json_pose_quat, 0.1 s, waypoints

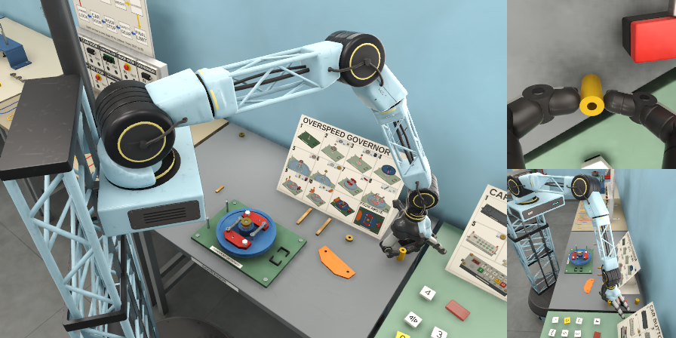R 794 5 29, 1 -1 -100, 100 -1 1, 20, tips 0 -22 158, 30 125 157, 0 21 161, -30 124 157. Base. Camera 132 -741 1151, 17 73 -66, 97 -22 0
{"arm": {"position": [0.794, 0.005, 0.029], "rotation": [0.007, 0.710, 0.704, 0.000], "gripper": 0.020, "thumb": [0.000, -0.022, 0.158], "index": [0.030, 0.125, 0.157], "middle": [0.000, 0.021, 0.161], "ring": [-0.030, 0.124, 0.157]}, "base": [0.000, 0.000, 0.000]}

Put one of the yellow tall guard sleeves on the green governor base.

{"arm": {"position": [0.794, 0.005, 0.030], "rotation": [0.001, 0.710, 0.704, 0.000], "gripper": 0.004, "thumb": [0.000, -0.021, 0.156], "index": [0.030, 0.121, 0.160], "middle": [0.000, 0.014, 0.157], "ring": [-0.030, 0.120, 0.160]}, "base": [0.000, 0.000, 0.001]}
